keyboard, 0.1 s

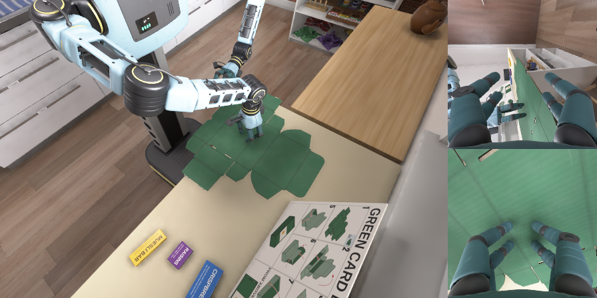R 61 683 490, 0 100 0, -45 0 89, 28, tips 19 -22 131, 19 22 131, -19 22 131, -19 -22 131. L -51 657 692, -47 26 -85, 13 97 22, 69, tips 18 43 131, 19 -43 131, -19 -43 131, -19 43 131. Base. Camera 1443, -4 85 53, 100 5 0

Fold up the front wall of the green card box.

R> f4 L> d6 f1 s9
